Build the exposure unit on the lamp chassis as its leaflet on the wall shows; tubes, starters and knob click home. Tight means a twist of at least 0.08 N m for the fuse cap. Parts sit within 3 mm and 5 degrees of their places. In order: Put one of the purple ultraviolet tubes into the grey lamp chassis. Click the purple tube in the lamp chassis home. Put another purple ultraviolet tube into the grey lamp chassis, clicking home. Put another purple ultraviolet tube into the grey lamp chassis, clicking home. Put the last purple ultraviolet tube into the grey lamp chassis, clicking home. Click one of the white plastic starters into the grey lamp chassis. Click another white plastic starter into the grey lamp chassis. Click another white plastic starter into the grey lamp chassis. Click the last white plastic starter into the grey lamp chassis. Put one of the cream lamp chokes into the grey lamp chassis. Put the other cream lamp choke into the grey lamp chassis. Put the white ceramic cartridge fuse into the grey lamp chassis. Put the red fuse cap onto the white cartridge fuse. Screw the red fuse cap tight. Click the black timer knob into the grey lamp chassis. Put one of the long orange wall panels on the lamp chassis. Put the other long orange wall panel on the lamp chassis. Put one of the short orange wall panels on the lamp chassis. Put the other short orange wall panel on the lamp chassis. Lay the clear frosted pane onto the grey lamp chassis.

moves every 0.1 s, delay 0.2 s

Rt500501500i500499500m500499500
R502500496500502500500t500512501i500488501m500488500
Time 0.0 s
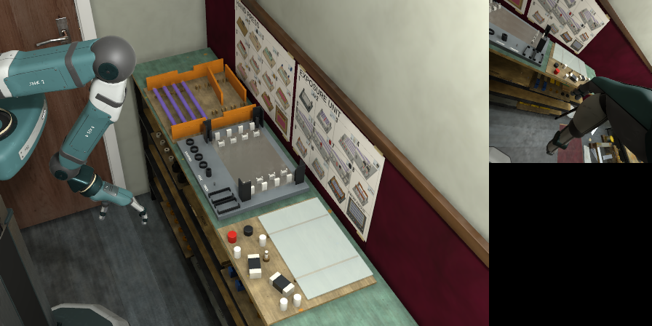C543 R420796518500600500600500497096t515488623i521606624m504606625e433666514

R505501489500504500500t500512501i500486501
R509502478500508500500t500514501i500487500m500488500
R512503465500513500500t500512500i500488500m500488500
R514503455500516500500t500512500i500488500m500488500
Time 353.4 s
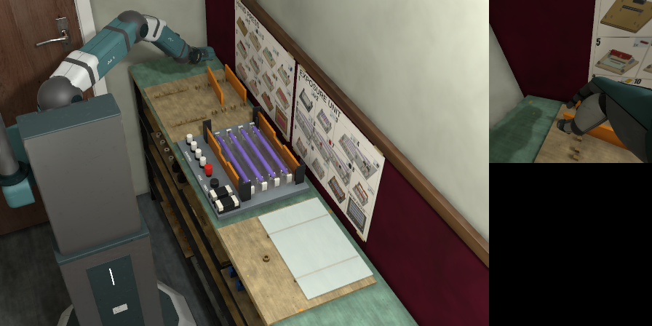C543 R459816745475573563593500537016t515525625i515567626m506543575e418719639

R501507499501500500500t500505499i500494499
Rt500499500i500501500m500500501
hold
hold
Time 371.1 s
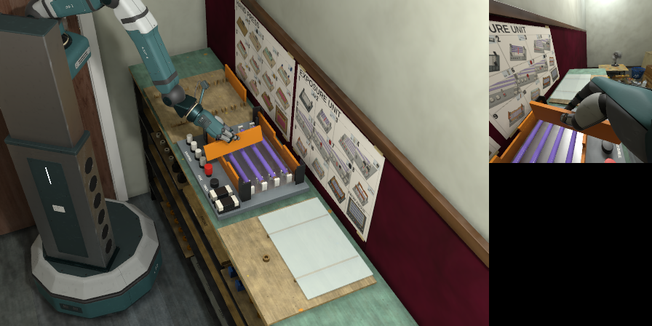C543 R494800610572565523534496406000t515537624i516555625m507545563e409690642

R470498525502500498500
R480499517
R491500509
hold
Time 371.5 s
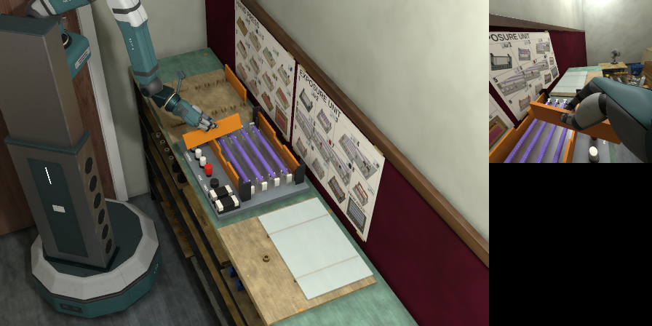C543 R477798622574562524534497406000t515537624i516555625m507545563e407683645

R500500502500500500500
R500500501
hold
hold
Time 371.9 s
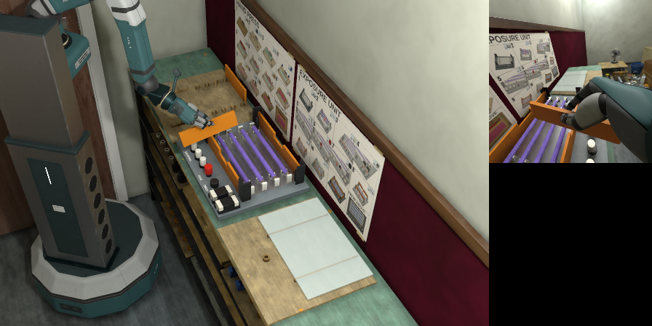C543 R475798624575562525534497406000t515537624i516555625m507545563e406683645

hold
hold
R500500500
hold
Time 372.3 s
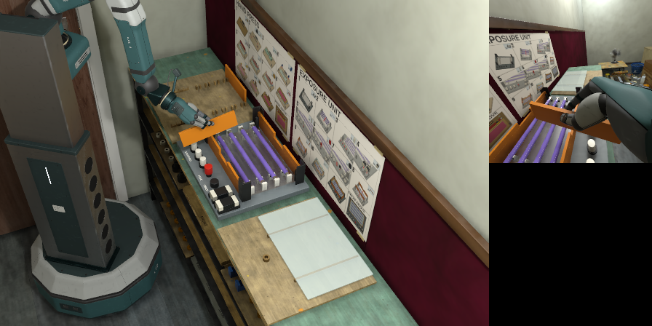C543 R475798624575562525534497406000t515537624i516555625m507545563e406683645

hold
B500500502
B500500512
B500500526
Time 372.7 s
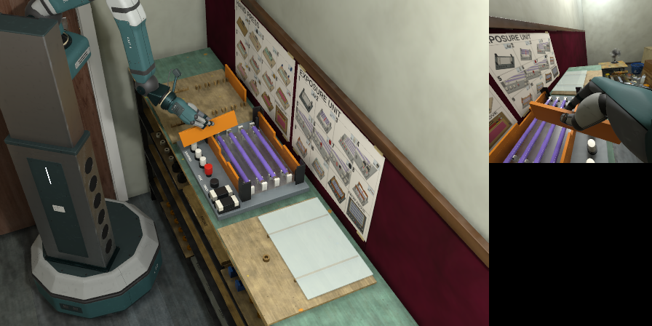C543 R475798624575562525534497406000t515537624i516555625m507545563e407683645

R500500501 B500500540
B500500551
R500500501 B500500561
R500500501500500500500 B500500569
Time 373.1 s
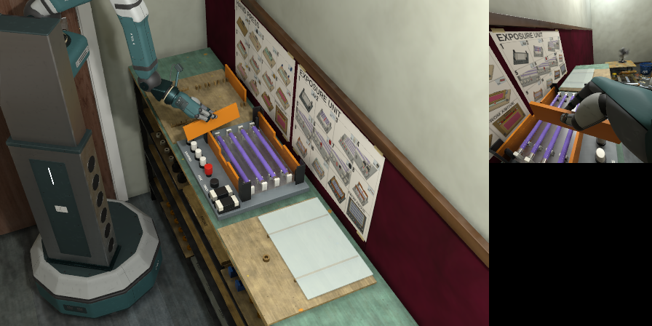C543 R477798636572562531542497409000t515537624i516555625m507545563e407683650

B500500575
R500499501 B500500578
B500500578
B500500574
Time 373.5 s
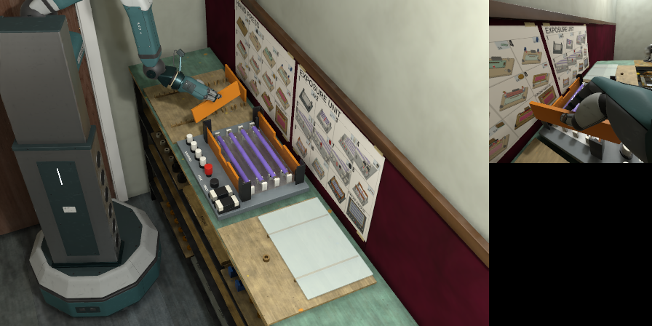C543 R479798666564562546560497420000t515537624i516555625m507545563e408683664

R500500500 B500500569
Rt502507498i501494498 B500500562
B500500552
R500500500 B500500540
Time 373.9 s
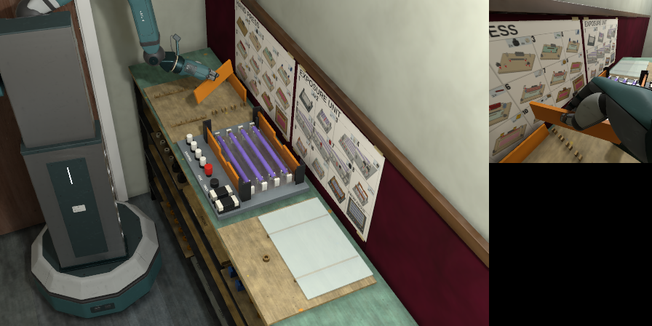C543 R475798696553562558576497435000t515537624i516555625m507545563e406683679

B500500527
R500500499 B500500514
B494500503
R500500499 B481500499
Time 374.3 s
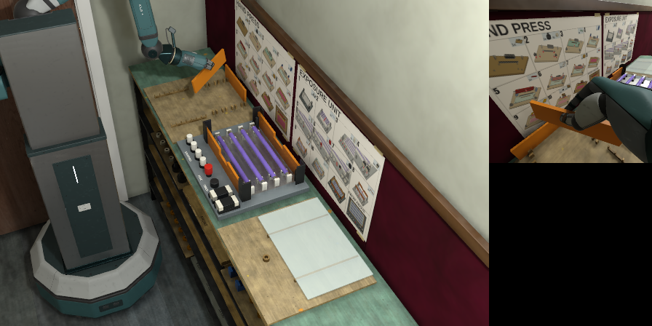C543 R470798710546562564582497443000t516537624i516555625m507545563e403683688

B470500499
B469500500
B480500500
B493500496
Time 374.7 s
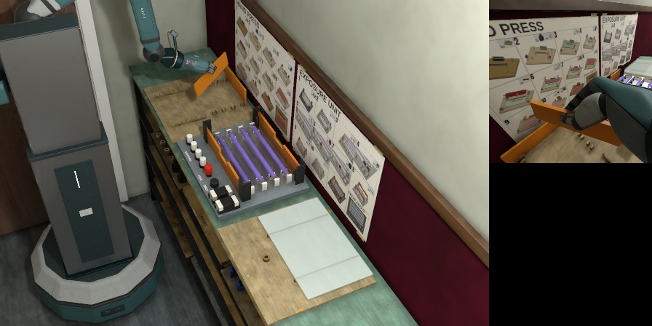C543 R474798702546562564582497443000t516537624i516555625m507545563e405683682

B500500486
B501500472
R501499497 B500500458
B500500445
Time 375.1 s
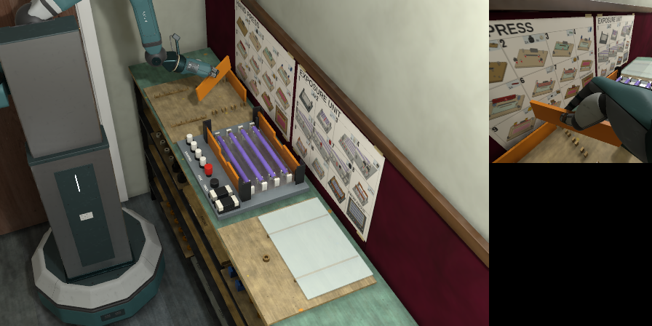C543 R476798696548562562581497441000t516537624i516555625m507545563e408683676

R500500500 B500500436
B500500429
R500500499 B500500426
B500500424
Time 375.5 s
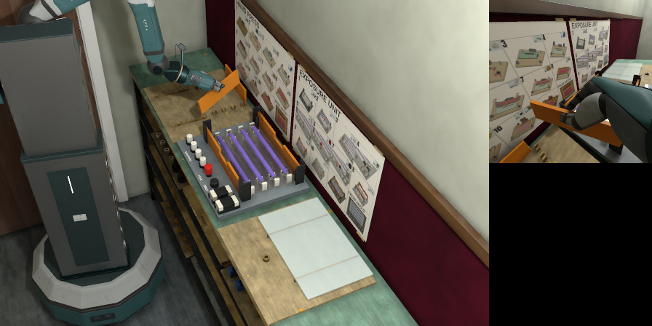C543 R482798673558562553570497428000t516537624i516555625m507545563e411683666

R500499500500500500500 B500500425
B500500430
B500500437
B500500447
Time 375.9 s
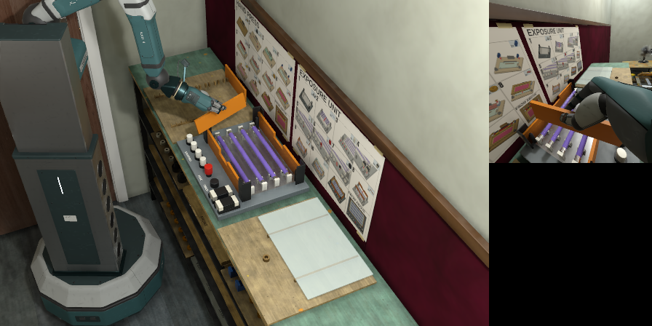C543 R484798641568562539552497415000t516537624i516555625m507545563e413683650

R499500500 B500500458
B500500472
R500500501 B500500486
hold
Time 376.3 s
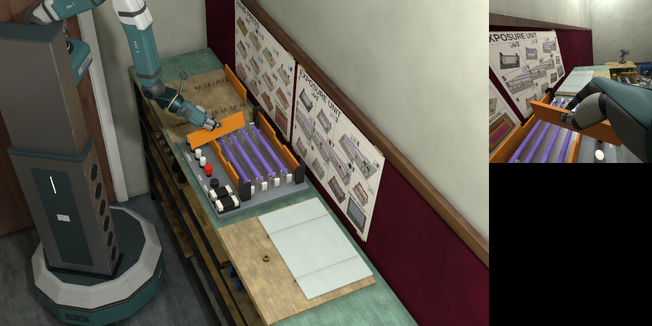C543 R481798621573562529539497408000t516537624i516555625m507545563e412683639

R500500501
hold
hold
R506500496
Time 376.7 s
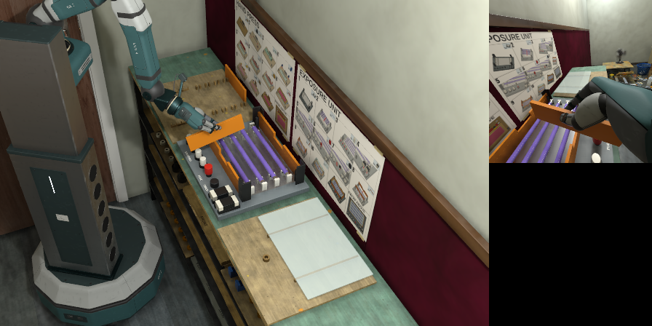C543 R481798619574562528538497407000t516537624i516555625m507545563e412683637

R515500490500500501500
R526501482499500503500
R536501475499500504500
R542501471499501504500
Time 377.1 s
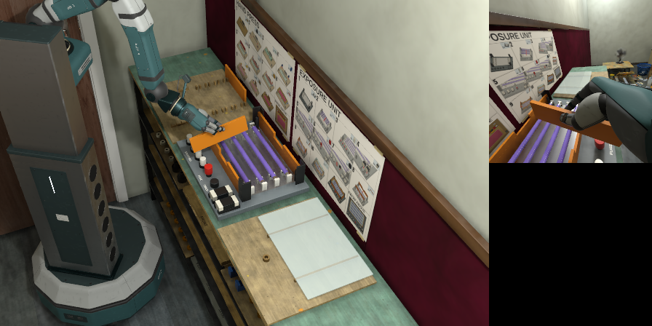C543 R485798617573562528538497407000t516537624i516555625m507545563e412684637

R544502468499501504500
R545501467499500504500
R544501467499500504500
R542504468499500503500
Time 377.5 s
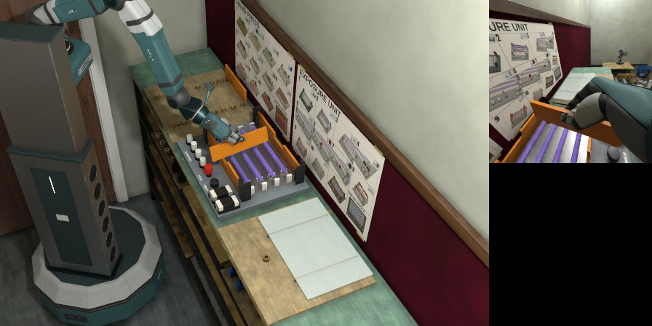C543 R503800605569567527538498407000t516537624i516555625m507545563e414689634

R539508470499500503500
R530514476499500502500
R519519482499500502500
R509519490t500507498
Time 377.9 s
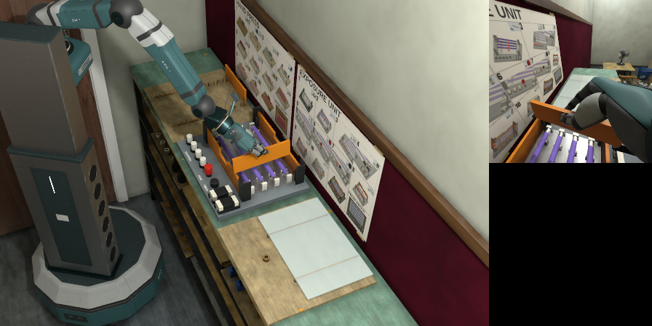C543 R521802593565571526538499407000t516537624i516555625m507545563e418701630

R503514495
R500507498
hold
hold
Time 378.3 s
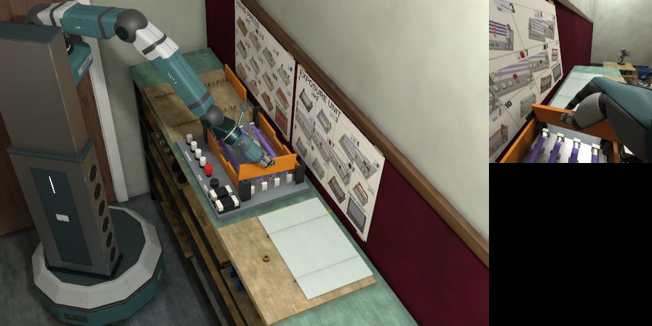C543 R524809589564572526538499407000t516537624i516555625m507545563e420712629

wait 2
R502499499499500499500
R504499498498499499500
R505500498497498500500
R505501498497498500500
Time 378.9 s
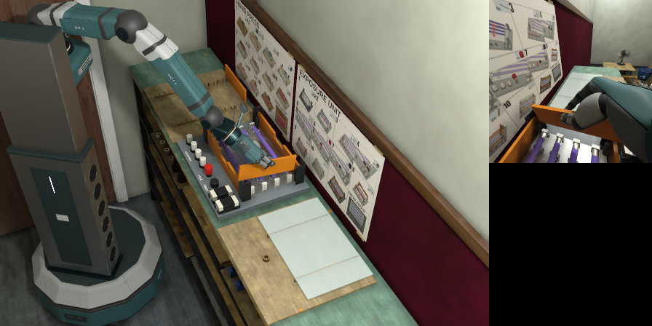C543 R525809589565572525538499407000t516537624i516555625m507545563e420713628

R504503498
R501506499
R500507500
R501506500
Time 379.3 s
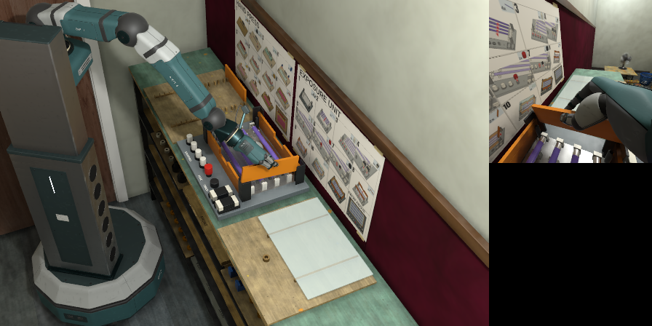C543 R527810588564573524540495408000t516537624i516555625m507545563e421715628

R502505501
R502506501500500499500t501506498i501495498
R501507501t502506499i501496499m500500501
R500509501
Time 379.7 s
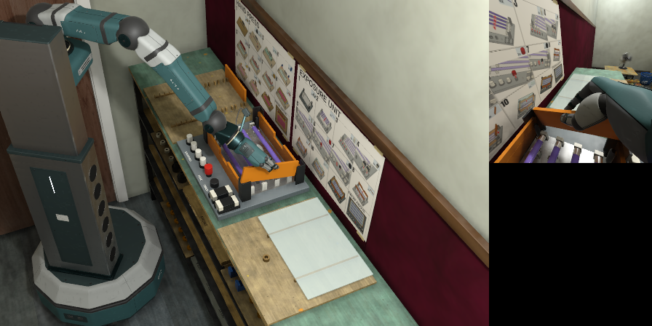C543 R527813588564573524540495408000t515537624i516555625m507545563e421718628

R499509500t502505499m500499502
R499509500
R500506500500500500500t500503499i500496499
R499507500t499503499
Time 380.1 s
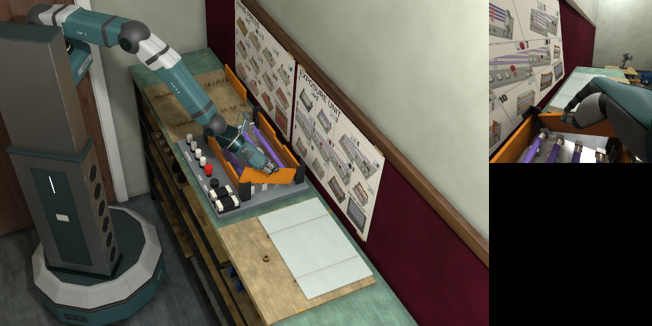C543 R527816588565572524540495408000t516538624i517554625m507545564e422721628

Rt499504499i500496499
Rt499505498
Ri500496498m500501499
Rt499506498i501495498
hold
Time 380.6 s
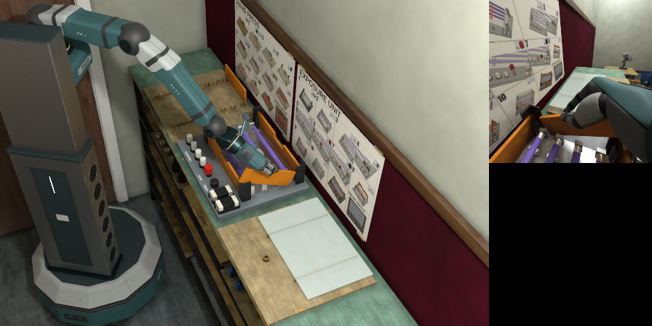C543 R528816588565572524540494409000t517539623i517552624m507545564e422722628

hold
R499505500t499507498m500500499
R500503500i500495498
R500501500
R500499500500500501500
R501498500499498505500
R503497500498496510500
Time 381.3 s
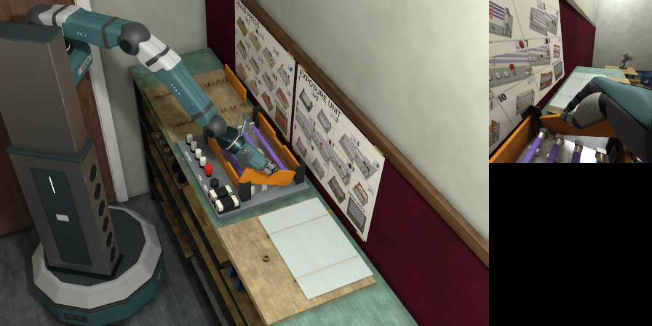C543 R528816588565572524540494409000t517539624i517551624m507545563e422722628

R503496500498494512500t500505499i501496499
R503496501498494512500t499502500i500500499m500499503
R502497501499496508500t499499500i499503500
Rt499492500i498510501m500499507
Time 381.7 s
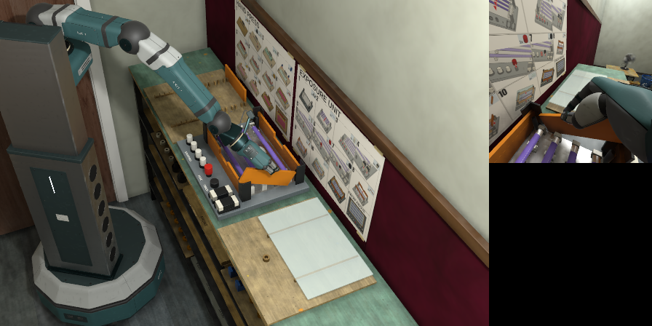C543 R528816588555580526545498411000t516540624i517551624m507545563e422721628

Rt500491500i499509501
Rt500493501i499507501m499500503
Rm499500502
Rm500500502
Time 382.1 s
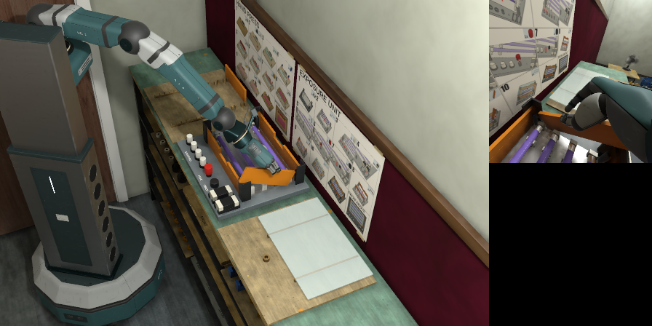C543 R528815588548584527548500412003t515534624i516559625m507544569e422721628

R498501499m500500502
R495502498m500500502
R493503497500501500500m500500502
R492503496m500500502
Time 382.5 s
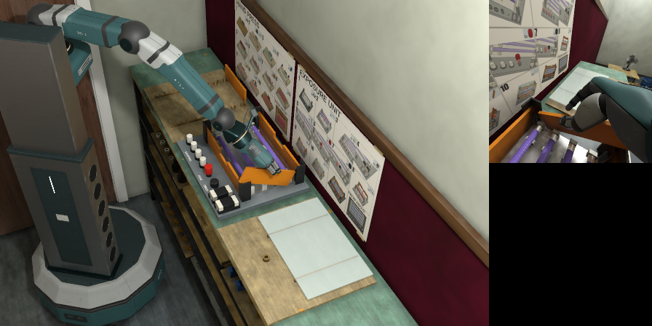C543 R528816588548584526548500412007t515531625i515562625m506544572e422721628

R492504496
R494504497500501500500
R496503499
hold
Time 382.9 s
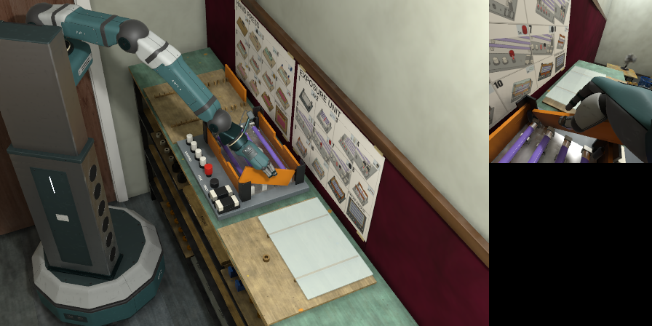C543 R525817586548584526547500412008t515530625i515562625m506544574e421720627

hold
Rt500502499i501495500
hold
Ri501495500
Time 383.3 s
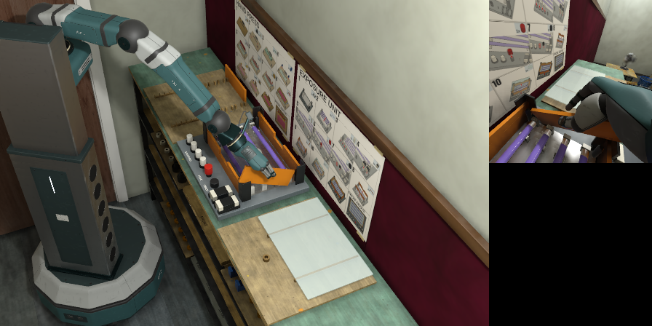C543 R524817586548584526547500412008t515530625i515562625m506544574e421720627

Rt499500500i500495500
Ri500495500
Ri501494500
Rt500503499i500497499
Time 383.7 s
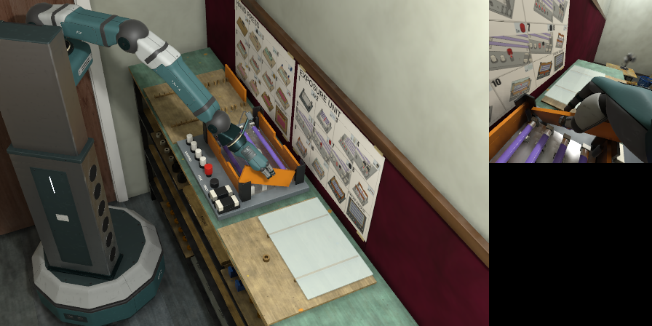C543 R524817586548584526547500412004t515531624i516556626m506544574e421720627

Rt501508498i501495497m500500497
Rt501508498i501495497
Rt501508498i501494497m500500497
R500499501m500500497
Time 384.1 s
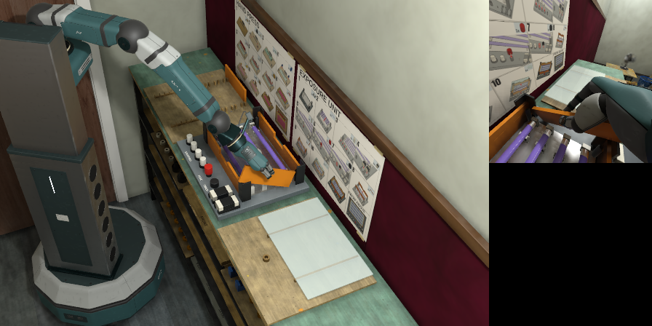C543 R524818586548584526547500412001t515532624i517552625m506544573e421720627

Ri501494498m500500497
Rm500500497
Rm500500497
hold
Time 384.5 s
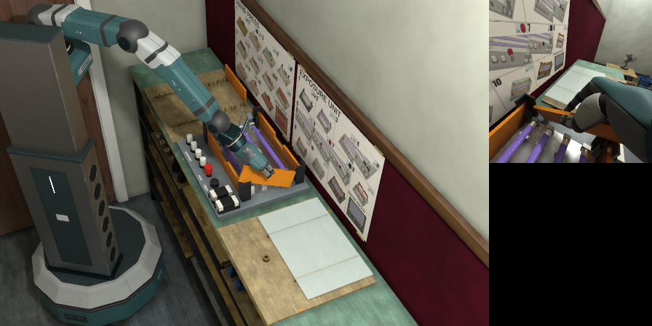C543 R524817587548584526547500412000t515533624i517552624m506544569e421720627

Rm500500497
R500500499
Rt501510498i501493498m500500497
R499500500m500500497
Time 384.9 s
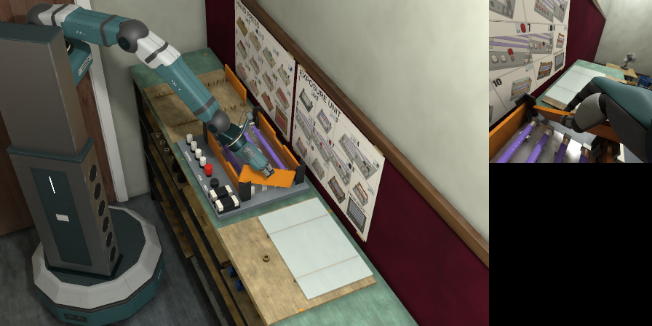C543 R524817587548584526547500412001t515532624i517551624m506545566e421720627

R499499502t501511497
R498499503500499500500i501493497
R498497503
R499494503
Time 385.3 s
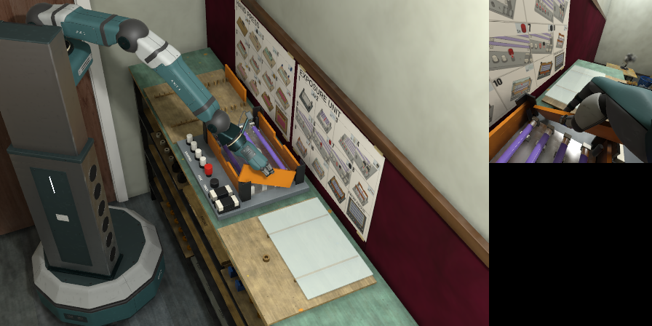C543 R524817587548584526547500412001t515533624i517552625m506545563e421719627

R499491502
R499489501500500500500
R499486500
R498485500
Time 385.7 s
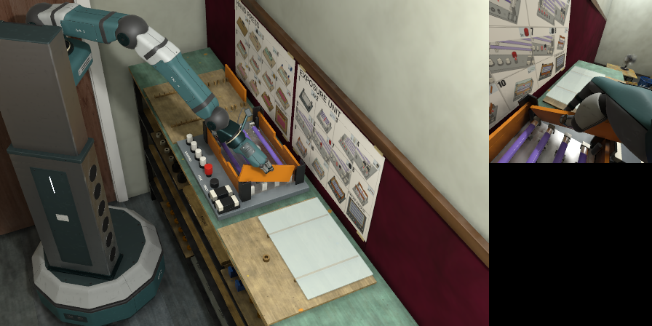C543 R523815588548584526547500412000t515534624i517552625m506545563e421716628

R498485500
R499488500
R499492500
hold
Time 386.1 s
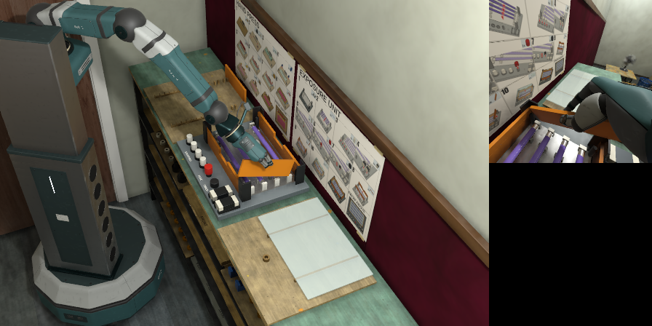C543 R523809588548584526547500412000t515534624i517552625m506545563e420711628

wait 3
R500500500
hold
hold
R502495501
R504489502501501500500
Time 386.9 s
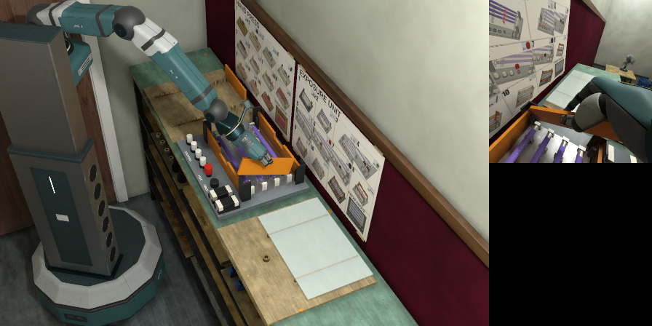C543 R523807588548584526547500412000t515534624i517552625m506545563e420709628

R511482505504502499500
R519479509506503499500
R524481511506503499500
R524487511506503499500
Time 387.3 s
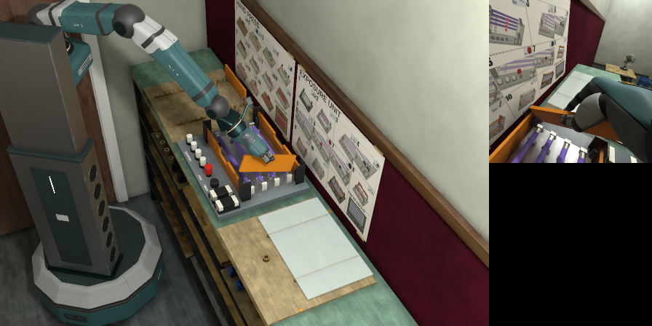C543 R525803589549583527546502411000t515534624i517552625m506545563e420708629

R517493508505503499500
R510498505503502500500
R505501502
R501505501
